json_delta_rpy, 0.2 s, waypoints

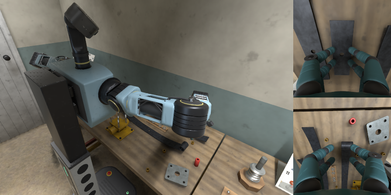R 361 -432 158, 0 0 -100, -100 0 0, 38, tips 19 -27 131, 19 27 131, -19 27 131, -19 -27 131. L 240 417 19, 0 0 -100, 100 -7 0, 30, tips 19 23 131, 19 -24 131, -19 -23 131, -19 23 132. Base. Camera -244 -630 740, 64 56 -52, 66 -75 2

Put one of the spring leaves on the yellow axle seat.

{"right": {"position": {"x": 0.3, "y": 0.9, "z": 0.4}, "thumb": {"thumb_x": 0.0, "thumb_y": -0.2, "thumb_z": 0.0}, "index": {"index_x": 0.0, "index_y": 0.3, "index_z": 0.2}, "middle": {"middle_x": 0.0, "middle_y": 0.3, "middle_z": 0.2}, "ring": {"ring_x": 0.0, "ring_y": -0.3, "ring_z": 0.2}}, "left": {"position": {"x": 3.0, "y": -4.4, "z": 10.5}, "rotation": {"roll": 0.1, "pitch": 0.0, "yaw": 0.0}, "grip": 0.14, "thumb": {"thumb_x": 0.0, "thumb_y": -29.9, "thumb_z": -14.7}, "index": {"index_x": 0.0, "index_y": 43.0, "index_z": -25.0}, "middle": {"middle_x": 0.0, "middle_y": 43.0, "middle_z": -25.0}, "ring": {"ring_x": 0.0, "ring_y": -42.8, "ring_z": -25.9}}, "base": {"forward": 0.1, "left": -0.1, "turn_left": 0.0}}
